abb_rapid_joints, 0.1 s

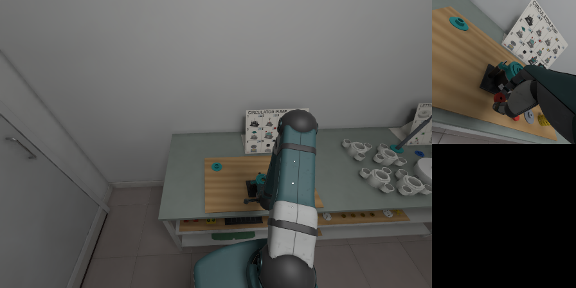R joints 24 60 133 -50 0, 416 -143 846, 0 0 -100, 91 -41 0, 10, tips 15 29 124, 15 64 126, 7 45 62. Torso joints 787. Camera 19 158 1739, 67 -12 -73, -18 -98 0
MoveAbsJ [24.1,60.1,133.0,-50.4,-0.2], vmax, fine, tool0;
g_MoveTo 10.4;
Set_thumb [15.4,29.2,124.2];
Set_index [15.1,64.3,125.5];
Set_middle [6.6,45.0,62.5];
Set_torso [787.4];

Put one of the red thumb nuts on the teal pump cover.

MoveAbsJ [24.1,51.6,137.6,-46.3,-0.1], vmax, fine, tool0;
g_MoveTo 0.0;
Set_thumb [16.2,39.1,122.1];
Set_index [17.0,54.1,122.9];
Set_middle [6.6,45.0,62.4];
